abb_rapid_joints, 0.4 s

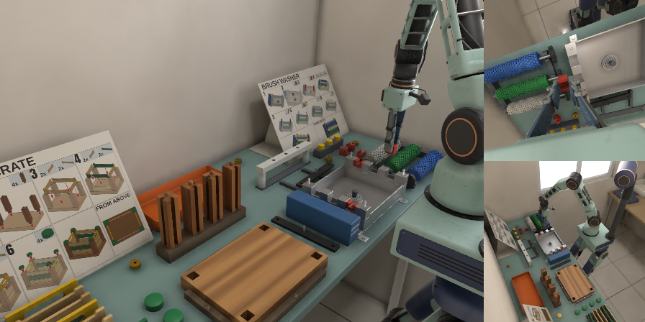R joints 30 27 -22 115 15 40 -59, 319 -326 144, 1 -1 -100, 5 100 -1, 20. Torso joints 385. Base. Camera -110 820 654, 61 -66 -45, -73 -68 0
MoveAbsJ [29.6,26.6,-22.5,115.4,15.3,40.1,-58.8], vmax, fine, tool0;
g_MoveTo 20.1;
Set_torso [385.3];
Set_base [0.0,0.0,0.0];

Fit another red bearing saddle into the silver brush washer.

MoveAbsJ [29.8,24.0,-21.1,125.4,15.5,32.9,-61.8], vmax, fine, tool0;
g_MoveTo 0.0;
